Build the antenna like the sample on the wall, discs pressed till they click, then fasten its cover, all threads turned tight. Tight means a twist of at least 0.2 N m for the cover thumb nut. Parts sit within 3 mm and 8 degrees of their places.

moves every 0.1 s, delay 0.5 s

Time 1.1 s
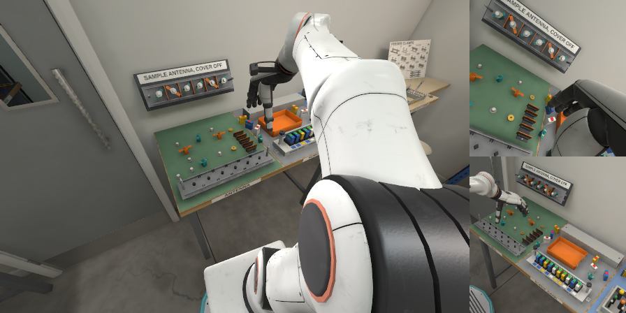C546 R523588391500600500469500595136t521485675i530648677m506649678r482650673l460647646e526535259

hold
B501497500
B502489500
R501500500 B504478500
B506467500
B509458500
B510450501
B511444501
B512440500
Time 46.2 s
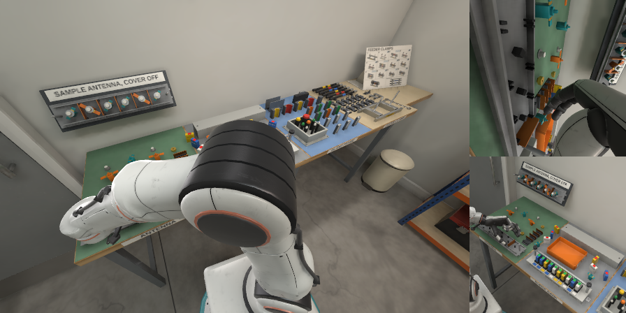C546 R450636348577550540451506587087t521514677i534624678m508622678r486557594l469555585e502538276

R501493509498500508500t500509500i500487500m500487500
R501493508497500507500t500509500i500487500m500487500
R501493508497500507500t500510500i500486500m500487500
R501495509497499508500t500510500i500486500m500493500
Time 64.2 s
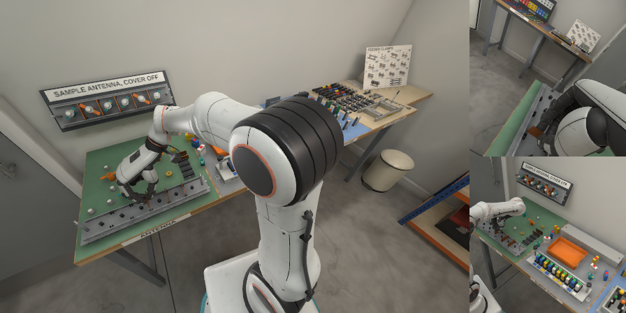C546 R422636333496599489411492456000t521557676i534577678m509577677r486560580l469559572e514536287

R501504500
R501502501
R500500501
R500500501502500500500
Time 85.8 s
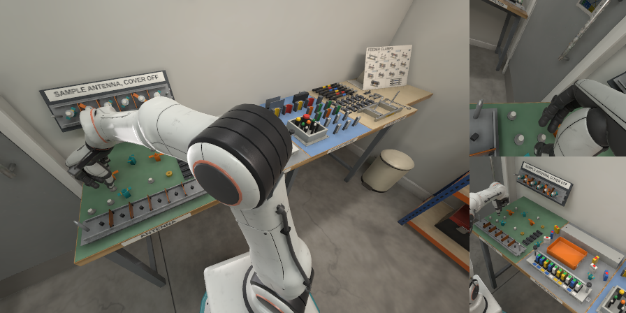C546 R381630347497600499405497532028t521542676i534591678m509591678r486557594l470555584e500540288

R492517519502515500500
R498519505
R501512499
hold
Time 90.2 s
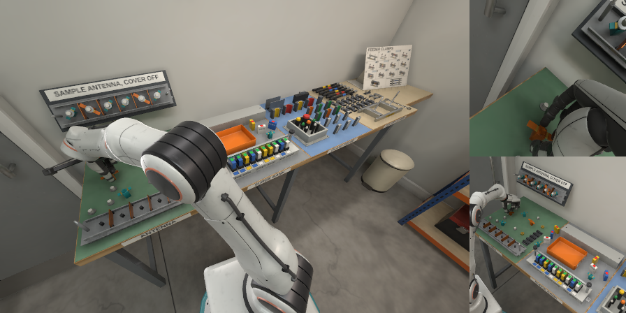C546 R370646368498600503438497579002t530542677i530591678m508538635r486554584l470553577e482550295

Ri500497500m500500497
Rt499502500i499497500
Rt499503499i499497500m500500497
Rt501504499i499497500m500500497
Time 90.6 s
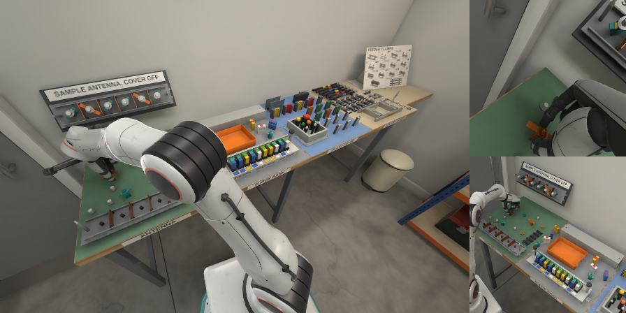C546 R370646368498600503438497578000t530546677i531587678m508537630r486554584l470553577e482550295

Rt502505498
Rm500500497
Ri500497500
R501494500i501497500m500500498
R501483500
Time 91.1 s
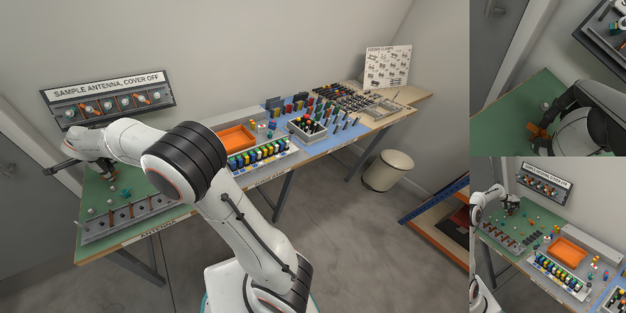C546 R370646368498600503438497578000t529546678i530585679m508537627r486554584l470553577e482550295

R504468495500503501500
R510456488500507501500
R518457475500514500500
R529471461500523499500
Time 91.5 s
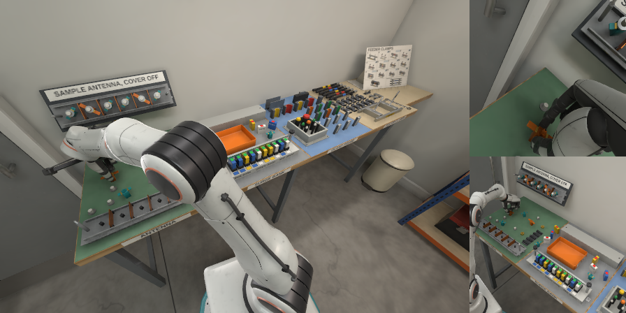C546 R370645368498600503438497578000t531548677i530586680m508538623r486554584l470553577e482550295

R535487452500529499500
R537495450500530499500
R538499449500530498500
R538500449499531498500
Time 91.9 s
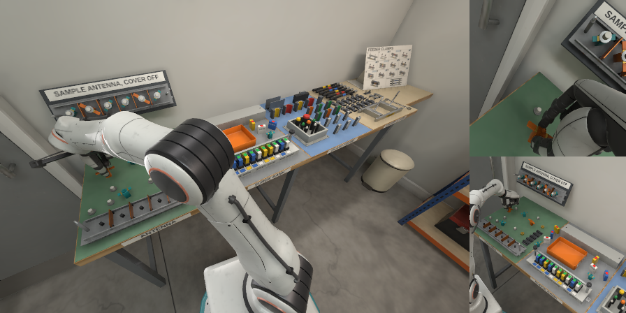C546 R372631364497600503444496583000t531548676i531586680m508538623r486554584l470553577e488545290

R537504451499530498500
R534510454499527497500
R525518466498520497500
R513523483498510498500
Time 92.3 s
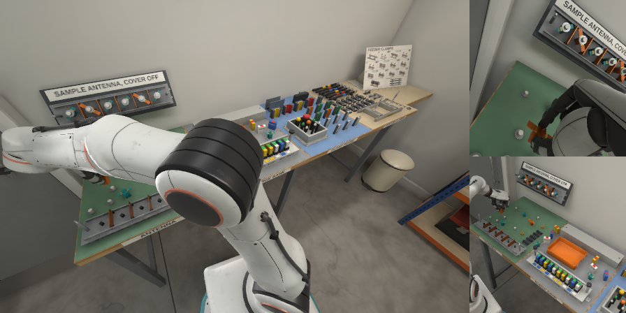C546 R385626347497600504478496598000t531548676i531586680m508538623r486554584l470553577e495540281

R505519496
R502509500499501498500
hold
hold
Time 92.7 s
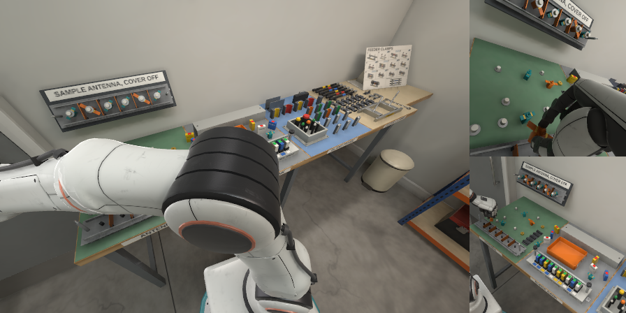C546 R401628324499600505526495597000t531548676i531586680m508538623r486554584l470553577e498539274

R500500499503499497500
R499502498507498495500
R498505497508498496500
R499506498506499497500
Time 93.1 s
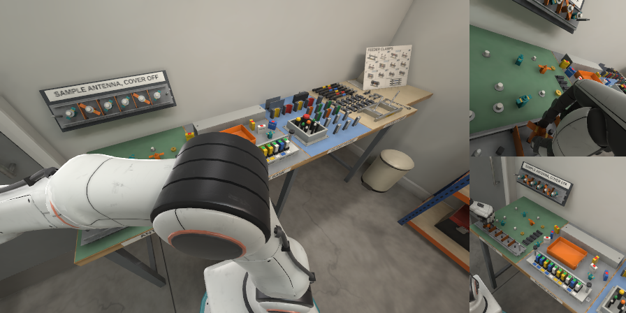C546 R404635321501600504531496595000t531548676i531586680m508538623r486554584l470553577e496540274

R501506499
R501506500
R501506500500500500500
R501507500
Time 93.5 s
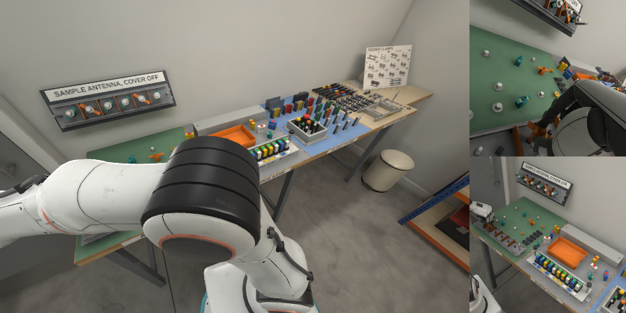C546 R403635321506599510529488595000t531548676i531586680m508538623r486554584l470553577e492541273

R501504500
R501501500
hold
hold
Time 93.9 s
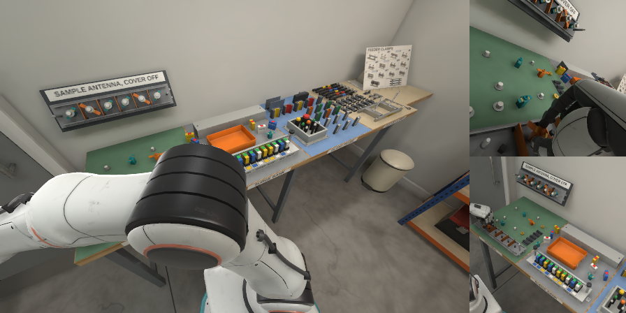C546 R403638321508599514528484595000t531548676i531586680m508538623r486554584l470553577e490542273

Rt503493500i500503500m500501498
Rt504493500
Rt505493500i500504500m500500498
Rt500499500i500501500m500500498
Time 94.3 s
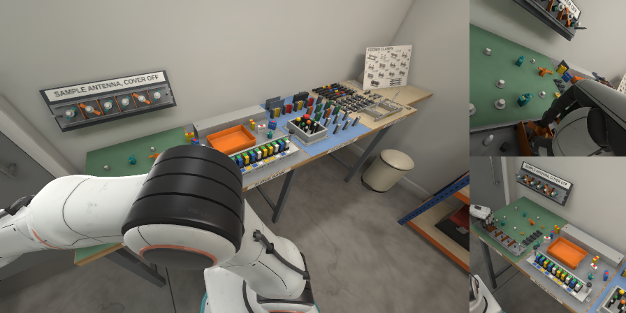C546 R403640321508599514528484595000t531548676i531586680m508538623r486554584l470553577e489542273

Rt498500500i500499500
Rt496502501m500501498
Rt496503501m500501498
Rt498501501i499502500m500501498
Rt499499500i499503500m500501498
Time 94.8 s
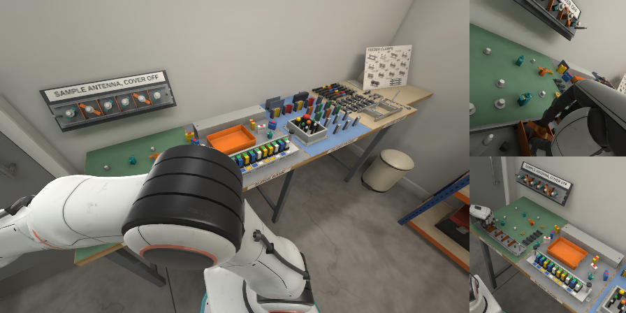C546 R403640321508599514528484595000t535543676i531589680m508538620r486554584l470553577e489542273

Rt500498500i499503500m500501498
Rt500498500i500503500m500501498
Ri500503500m500501498
Ri500503500m500501498
Ri500503500m500501498
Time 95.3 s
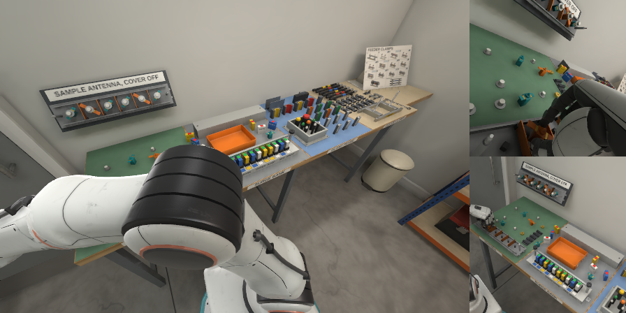C546 R403640321508599514528484595000t530545677i531588680m508539617r486554584l470553577e489542273

Rm500501498
Ri500500499m500501498
R501500501m500501498
Ri500499499m500501498
Ri500497499m500501498
Rm500501498
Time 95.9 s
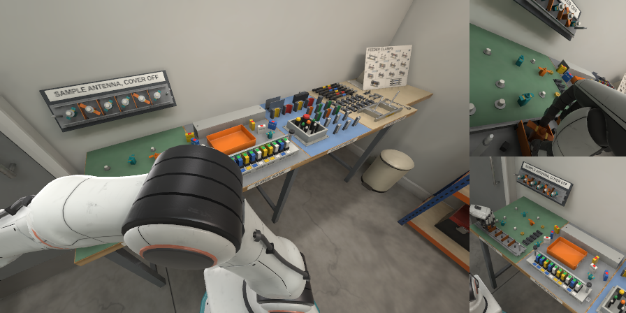C546 R403640321508599514528484595005t530542677i530595680m508542612r486554584l470553577e489542273

R501494500m500501498
R501484500m500501498
R500471503500496500500m500501498
R499460509499489500500m500501498
R498463518498481501500m500501498
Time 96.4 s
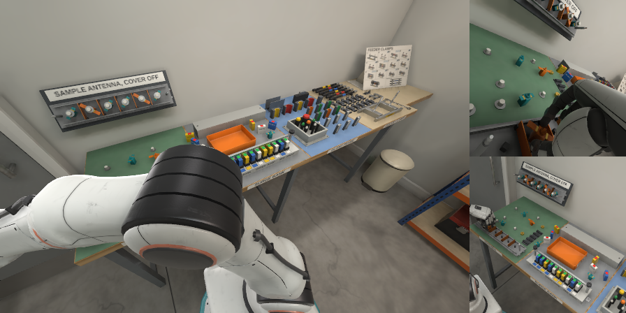C546 R403640321508599514528484595004t530542677i530592678m508543609r486554584l470553577e489542273

R497479526497474501500m500501498
R496492531496469501500m500501498
R495497532496467501500m500501498
R495500531496468501500m500501498
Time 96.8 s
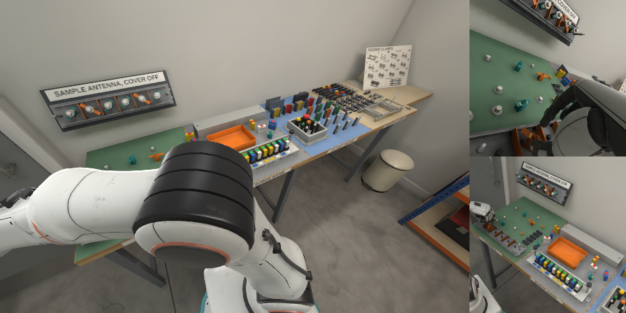C546 R402629323507599514521485597005t530542677i530592678m508544606r486554584l470553577e495540273

R495502529496470501500m500501498
R496508527497471501500m500501498
R496520525497474502500m500501498
R497529521498480502500m500501498
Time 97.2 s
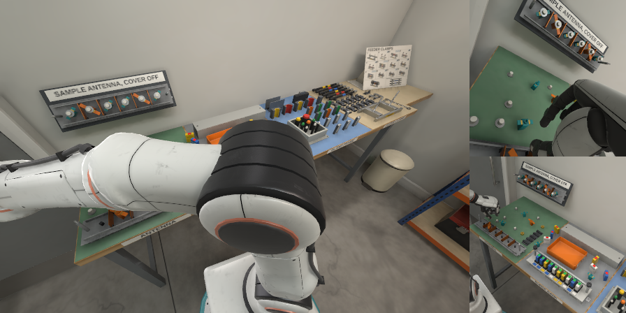C546 R400623333502599510483490598005t530542677i530592678m508546604r486554584l470553577e506536275

R499529512499490502500m500501498
R501521503
R501510499m500501499
Rm500501499
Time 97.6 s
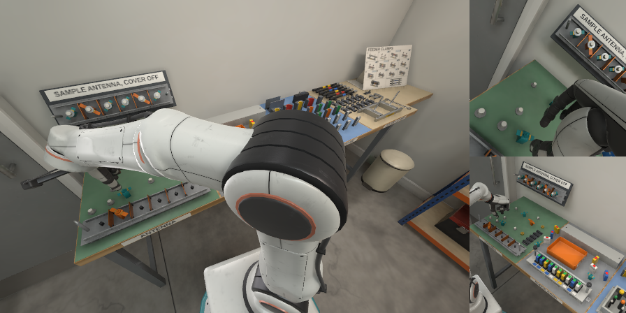C546 R397628346500600503437497578006t530542677i530592678m508547601r486554584l470553577e512535278

Rm500501499
R502500500m500501499
R500502499m500501499
R497506496m500501499
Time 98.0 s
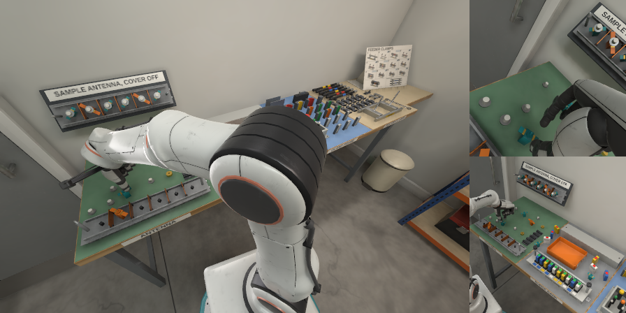C546 R396637349498600502431497572007t530542677i530592678m508548599r486554584l470553577e509536281

R495510495m500502499
R496513495m500502499
R498514497m500501499
R500512499m500501498
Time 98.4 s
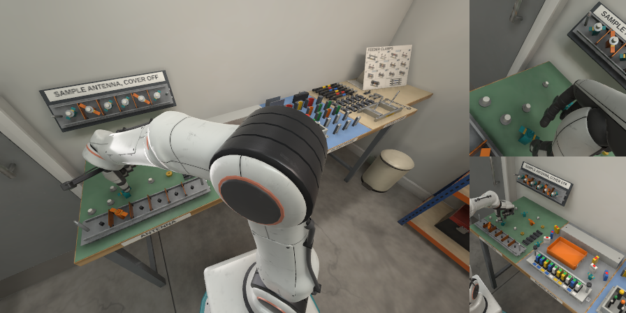C546 R396638349498600502431497572007t530542677i530592678m508550597r486554584l470553577e509536281

R501509500m500501498
hold
R502501499m500502499
hold
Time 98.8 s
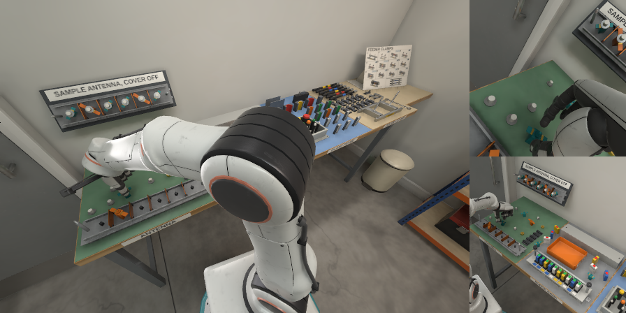C546 R394643347498600502431497572008t530542677i530592678m508552596r486554584l470553577e506537282

R501499500m500502499
Rt499505500i501497500m500501498
Rm500501498
Ri500497500m500501498
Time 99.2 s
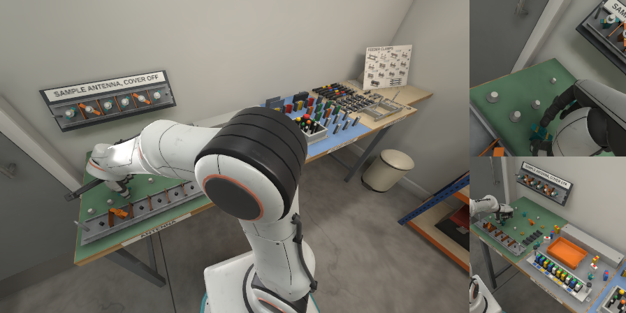C546 R394646347498600502431497572009t530542677i530592678m508553594r486554584l470553577e505537282

Ri499497500m500502499
Ri499497500
Ri500497500
Ri500497500
Ri501497500
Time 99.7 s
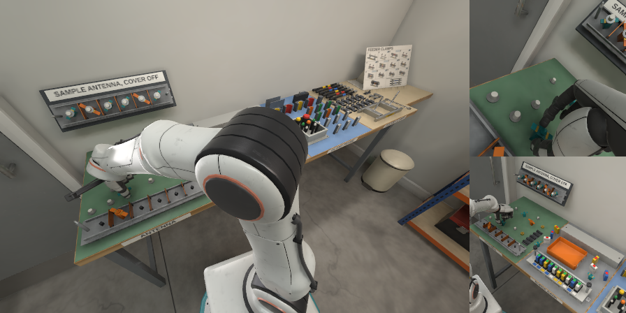C546 R394646347498600502431497572004t529547677i531589678m508556592r486554584l470553577e505537282

Rt501502499i500497500
Rt501503499i500497500
Rt502504499
Rt502504499
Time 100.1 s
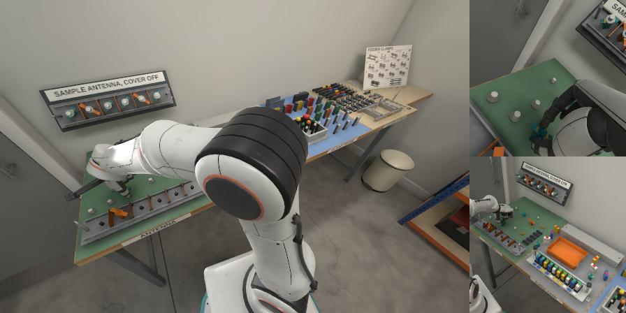C546 R394646347498600502431497572004t529547677i531586679m508557591r486554584l470553577e505537282

Rt502505499
R501495500501501500500
R501485500
R500471495500498500500
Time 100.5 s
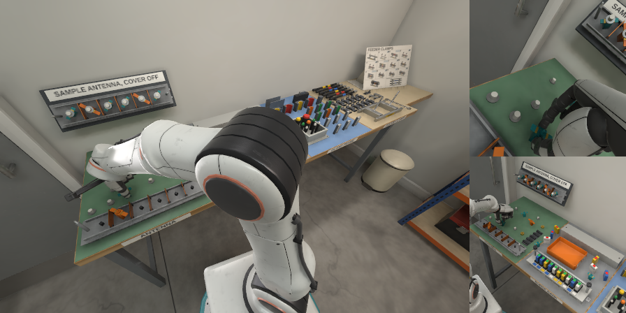C546 R394646347498600502431497572003t530547677i531585679m508557591r486554584l470553577e505537282

R498457486500493500500
R495456472500487500500
R491470455500480500500
R489488444499474500500
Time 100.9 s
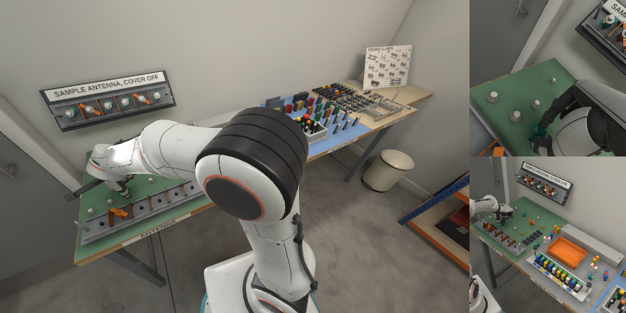C546 R394644348498600503432496573003t531548677i531586680m508557591r486554584l470553577e506537282

R488503442499473500500
R490514452499478500500
R495521474498488500500
R500521492498496501500
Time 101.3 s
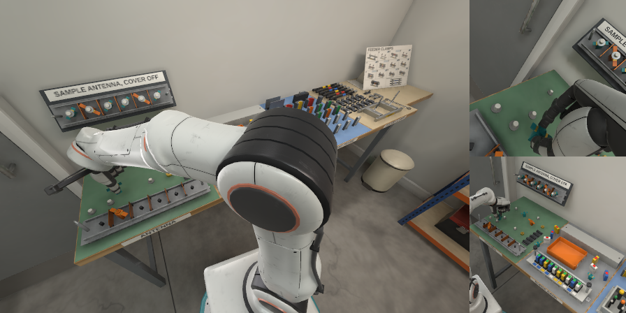C546 R393630341497600503424496565002t531548677i531586680m508557591r486554584l470553577e512535278

R501512499498499501500
hold
hold
hold
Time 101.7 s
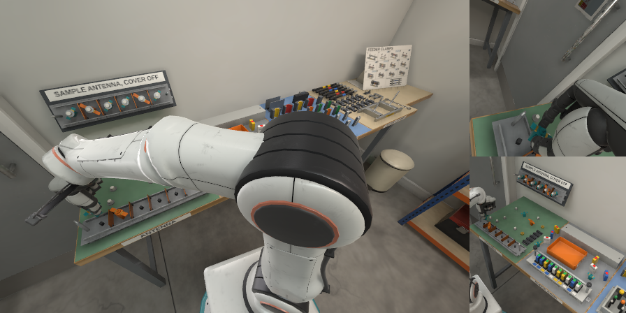C546 R387630317497600503405496532002t531548677i531586680m508557591r486554584l470553577e514535276

R502501500501497503500
R503503500502494505500
R504504501502495504500
R502505500501497503500
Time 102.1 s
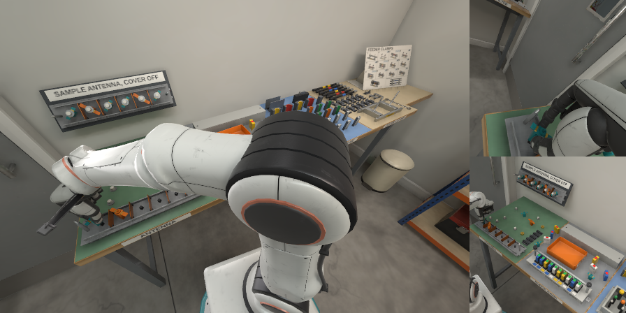C546 R387635316497600501405496530002t531548677i531586680m508557591r486554584l470553577e513535276

R501506500
R501506500
R501507500
R501507500
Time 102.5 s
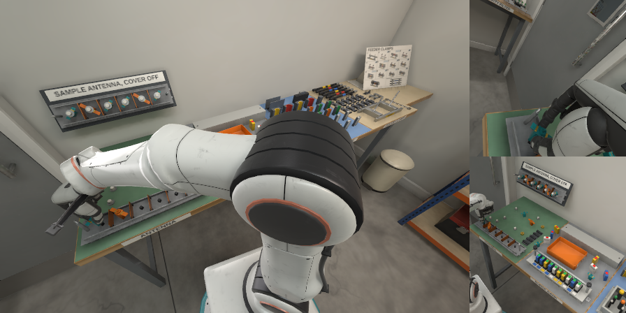C546 R387636316492600503404492525002t531548677i531586680m508557591r486554584l470553577e515535276

hold
R502500500
hold
hold
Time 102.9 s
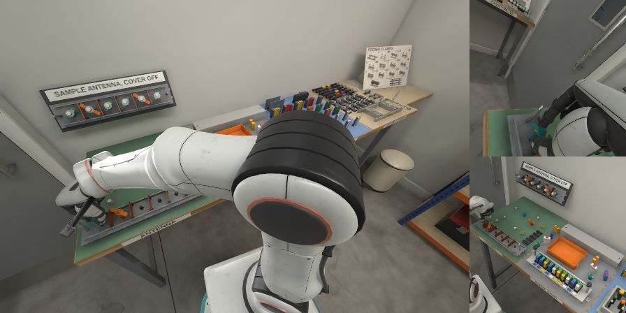C546 R387639317490599503403490523002t531548677i531586680m508557591r486554584l470553577e514535276

Rt502493500i500502500
Rt504494499i500503500
Rt505494499i500503500
Rt500497500
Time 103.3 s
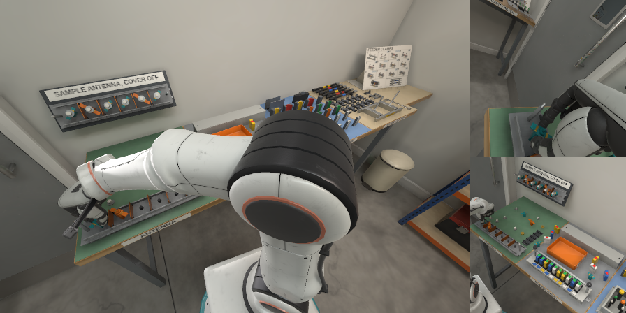C546 R387640317490599503403490523002t531548677i531586680m508557591r486554584l470553577e514535276

Rt496499501i500502500
Ri499503500
Rt497501501i499503500
Rt498501500i499503500
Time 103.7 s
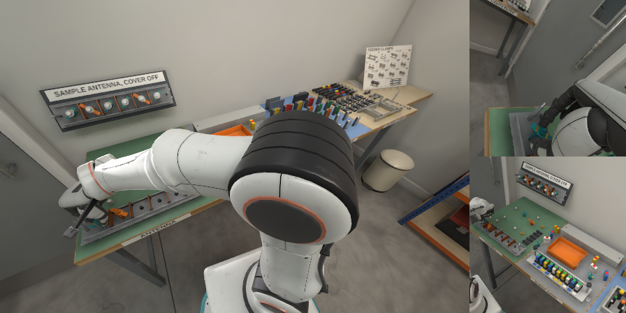C546 R388640317490599503403490524008t533544677i531588680m508557591r486554584l470553577e514535276

Ri500501500
hold
hold
R501489500i500501500
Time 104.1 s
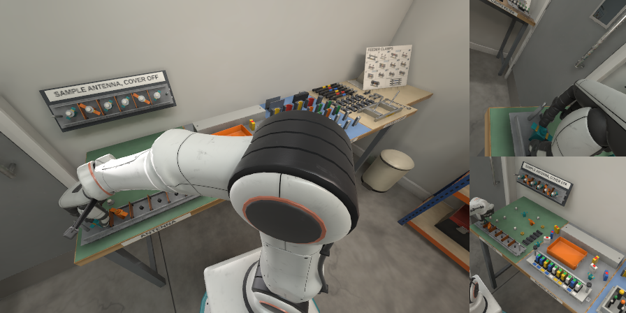C546 R388640317490599503403490523012t532541677i530591680m508557591r486554584l470553577e514535276

R501479503
R500474516500499501500
R498477532501497503500i500500499
R497485545501496504500
R497495553500495505500i500499499
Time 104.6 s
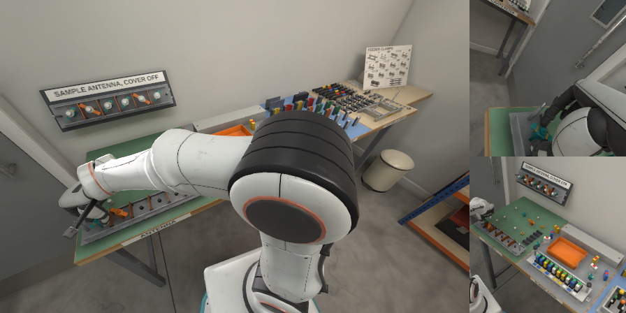C546 R388640316491599503403490523012t530542677i530593680m508557591r486554584l470553577e514535276

R497500558500495505500i500498499
R497500560501495506500
R497500560501494507500
R497501561501494507500
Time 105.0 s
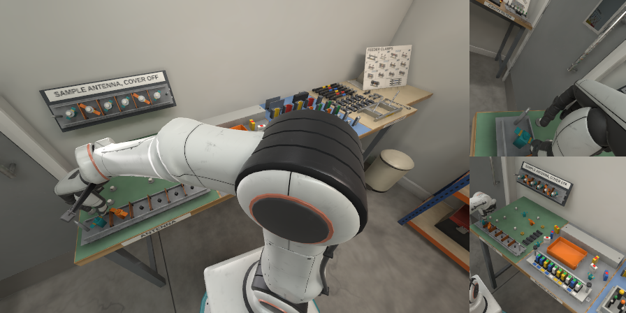C546 R387630326487599504403487520012t530542677i530593679m508557591r486554584l470553577e514535278

R496504562501494507500
R496508561501495507500
R497513557500495506500
R498516552501496506500
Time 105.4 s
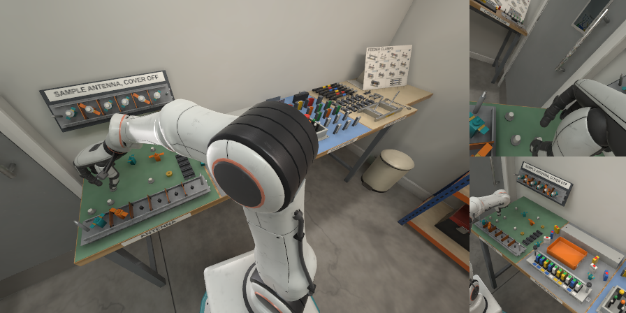C546 R385630352479598502403479512011t530542677i530592678m508557591r486554584l470553577e504539291

R498514542501498504500
R499508529501499502500
R499502514501500501500
R500499503
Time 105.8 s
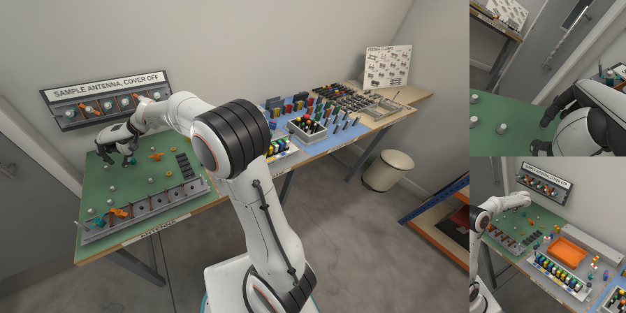C546 R382632379470595500405470503011t530542677i530591678m508557591r486554584l470553577e495550310

R501498499
hold
hold
hold
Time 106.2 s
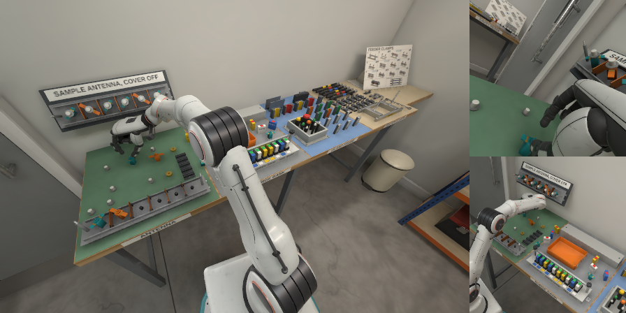C546 R381637394466594499406466499011t530542677i530591678m508557591r486554584l470553577e492558320

hold
R501498498
hold
hold
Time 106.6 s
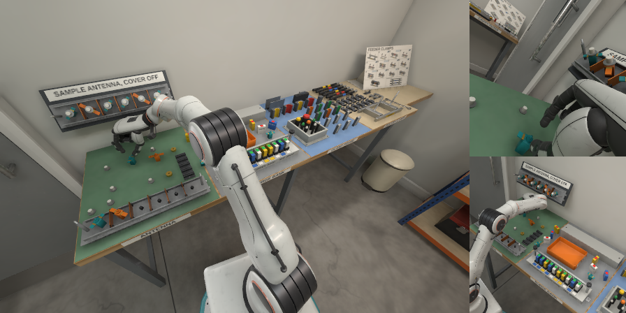C546 R381637396466594500406466500011t530542677i530591678m508557591r486554584l470553577e492558320

hold
R499501498500500494500
R498504495500500488500
R497509493500501483500
R498512494500501481500
R499514496501501487500
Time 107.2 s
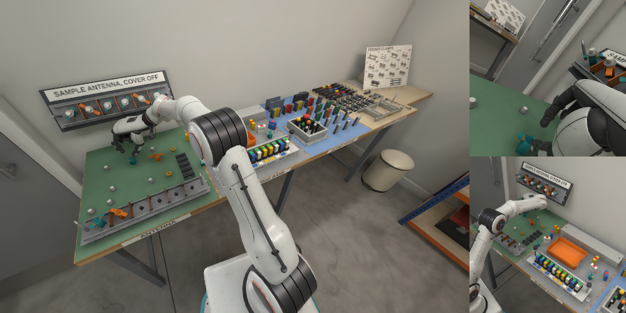C546 R381637395466594500406466500011t530542677i530591678m508557591r486554584l470553577e492558320

R501513499
R502507500
R501501500500500500500
hold
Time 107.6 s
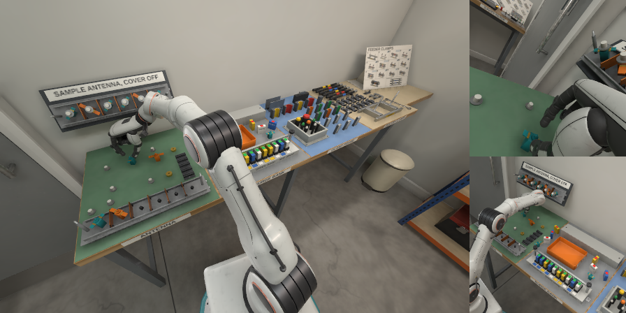C546 R380641393485599499401485500011t530542677i530591678m508557591r486554584l470553577e486562320

hold
Rt499505500i500497500
Ri501497500
Rt500504500i501497500
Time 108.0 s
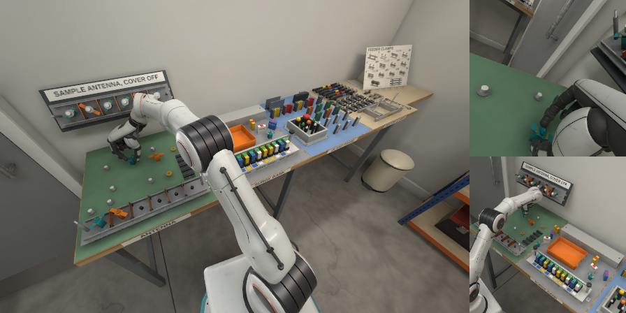C546 R381646393493600500400493501011t530542677i530591678m508557591r486554584l470553577e484563320

Ri500497500
Ri500497500
Ri500497500
Rt500501500i500497500
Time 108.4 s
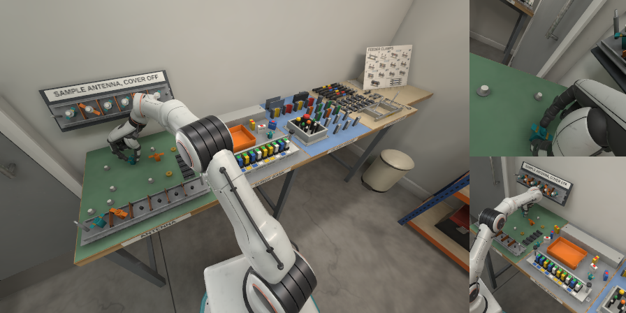C546 R381646393493600500400493501006t529546677i530589678m508557591r486554584l470553577e484563320

Ri499497500
Rt501502500i499497500
Rt501503500i499497500
Rt502504499
